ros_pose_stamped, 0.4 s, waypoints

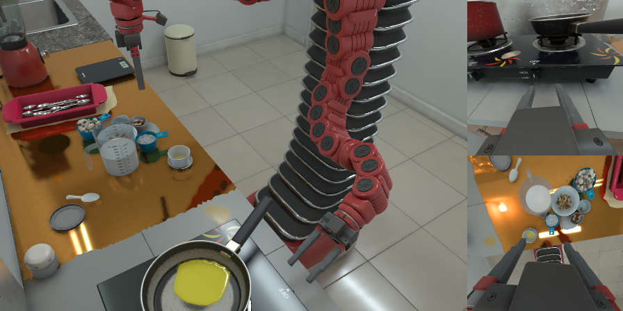R 647 -65 276, 0 0 -100, -27 -96 0, 80. L 542 553 65, 92 13 -38, 14 -99 0, 44. Camera 907 871 799, -39 -65 -66, -85 52 0
right_pose: {position: {x: 0.6474, y: -0.0653, z: 0.2763}, orientation: {x: -0.990, y: 0.139, z: -0.001, w: 0.002}}
right_gripper: {position: 0.0800}
left_pose: {position: {x: 0.5416, y: 0.5534, z: 0.0651}, orientation: {x: -0.829, y: -0.059, z: -0.555, w: 0.038}}
left_gripper: {position: 0.0440}

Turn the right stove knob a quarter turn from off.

right_pose: {position: {x: 0.6474, y: -0.0658, z: 0.2763}, orientation: {x: -0.990, y: 0.139, z: 0.000, w: 0.002}}
left_pose: {position: {x: 0.5420, y: 0.5812, z: 0.0711}, orientation: {x: -0.810, y: -0.044, z: -0.584, w: 0.028}}
left_gripper: {position: 0.0395}
